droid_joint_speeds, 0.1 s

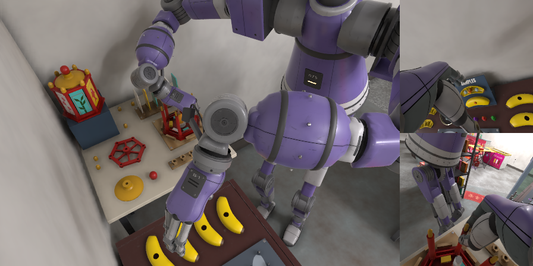R joints 6 79 -10 108 113 -84 -79, 228 -334 915, -33 -5 -94, -13 99 0, 0, tips 16 37 124, 16 59 125, 7 45 63, -10 43 56. L joints 111 16 -84 80 -123 81 -115, 605 -7 1114, 0 0 -100, -100 0 0, 96, tips 15 12 123, 21 -106 124, 4 -106 125, -13 -107 122. Torso joints 487. Base. Camera 759 192 1632, -48 -46 -75, -61 79 -8

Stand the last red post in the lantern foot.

[-0.34, -0.31, 0.65, 0.04, -0.23, -0.34, 0.14, 1.00, 0.000, 0.000, 0.000, 0.000, 0.000, 0.000, 0.000, 0.000, 0.000, 0.000, 0.000, 0.000, 0.04, 0.01, 0.02, 0.03, 0.01, 0.03, 0.01, 0.00, 0.000, 0.000, 0.000, 0.000, 0.000, 0.000, 0.000, 0.000, 0.000, 0.000, 0.000, 0.000, -0.010, 0.000, 0.000, 0.00]
